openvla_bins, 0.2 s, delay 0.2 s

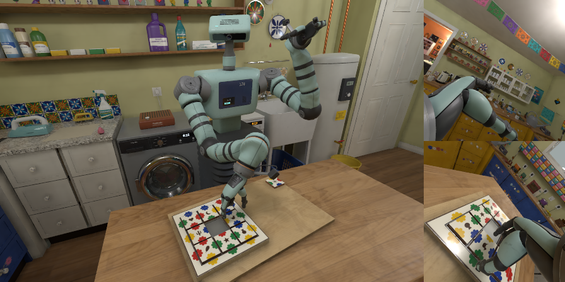R 67 211 582, 11 91 41, -86 29 -42, 40, tips 13 3 104, 13 75 105, 5 37 61. L 252 -322 557, -73 39 -55, -60 2 80, 81, tips 13 10 103, 18 -89 104, 3 -89 105. Camera 487, -5 -92 -40

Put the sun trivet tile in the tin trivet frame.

146 116 145 117 94 104 127 128 128 128 128 128 128 128 128 128 128 128 128 128 128 128 255 128 128 128 128 128 128 128 128 128
